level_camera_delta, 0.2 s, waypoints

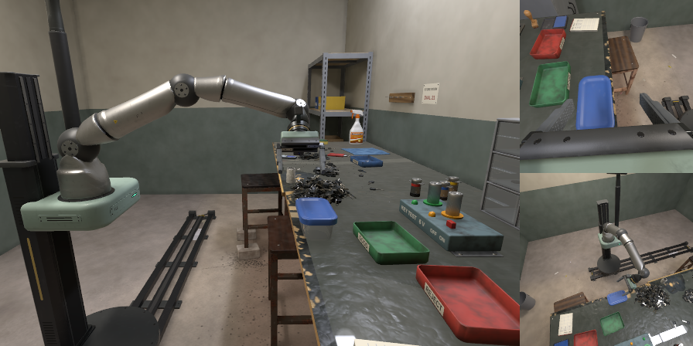R 117 196 806, -2 70 -72, -100 0 2, 110. Base. Camera 366, 0 25 97, 100 1 0

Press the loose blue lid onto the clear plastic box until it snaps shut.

done
